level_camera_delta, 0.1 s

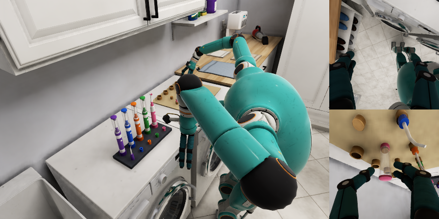R 97 675 1429, -54 82 -19, 37 3 -93, 42, tips 0 -30 146, 12 29 147, -12 29 146. L 48 495 497, 0 100 -1, 26 1 97, 126, tips 0 75 145, 12 -74 147, -12 -74 147. Base. Camera 772, -4 55 83, 100 7 0

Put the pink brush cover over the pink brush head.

R499500500500500500497t500503499i500497499m500498500 L500500500 B500500500
